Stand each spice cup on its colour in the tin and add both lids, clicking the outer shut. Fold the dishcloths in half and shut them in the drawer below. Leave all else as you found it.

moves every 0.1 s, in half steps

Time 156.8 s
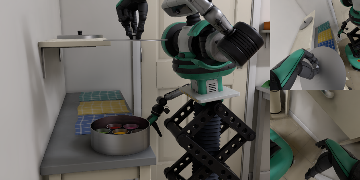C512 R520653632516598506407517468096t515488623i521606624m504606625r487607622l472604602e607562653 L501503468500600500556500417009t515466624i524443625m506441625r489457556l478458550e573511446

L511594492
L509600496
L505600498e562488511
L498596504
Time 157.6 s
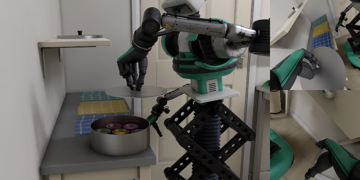C512 R520653631516598506407517468096t515488623i521606624m504606625r487607622l472604602e607562653 L499545469501600500556500417009t515466624i524443625m506441625r489457556l478458550e592508449

L469578529
L471570530
L474560529
L473550531
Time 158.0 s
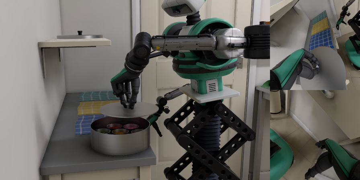C512 R520652631516598506407517468096t515488623i521606624m504606625r487607622l472604602e607562653 L493560475501600500556500417009t515466624i524443625m506441625r489457556l478458550e586510447

L475546532
L474540534
L474536534t503482494
L478526529
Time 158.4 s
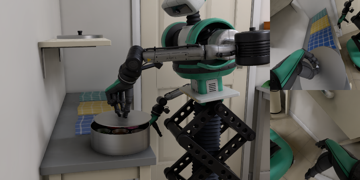C512 R520652631516598506407517468096t515488623i521606624m504606625r487607622l472604602e607562653 L487569482501600500556500417009t515466624i524443625m506441625r489457556l478458550e580514446

L485514521
L492506512
L498500504499502502500
hold
